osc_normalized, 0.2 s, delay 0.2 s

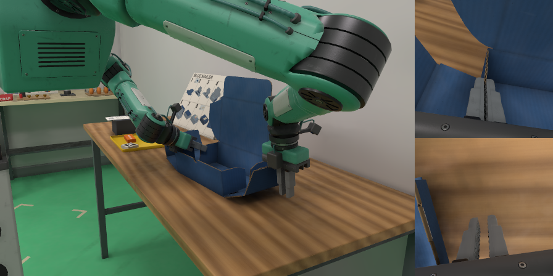R 516 -273 48, 14 0 -99, 2 -100 0, 12. L 518 115 68, 90 2 -44, 2 -100 0, 2. Base. Camera -101 -846 392, 54 81 -25, 83 -55 0

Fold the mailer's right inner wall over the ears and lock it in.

[0.009, 0.068, -0.008, 0.000, 0.002, 0.015, -0.10, 0.000, 0.000, 0.000, 0.000, 0.000, 0.000, 1.00, 0.000, 0.000, 0.000]
